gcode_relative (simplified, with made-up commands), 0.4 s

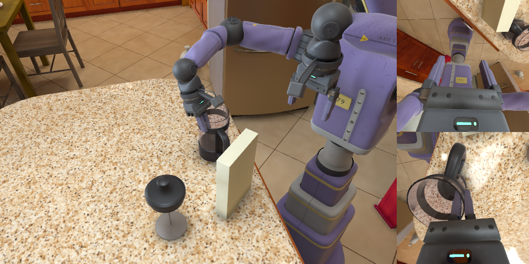R 375 -270 145, -5 36 -93, 99 12 -1, 6. L 328 -6 338, 0 0 -100, 0 -100 0, 68. Camera 829 208 736, -49 -55 -68, -73 69 -3

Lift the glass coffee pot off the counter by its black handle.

T1 G91 G1 X-4.3 Y12.0 Z0.0 A0.1 B-0.2 C16.8 S0.0
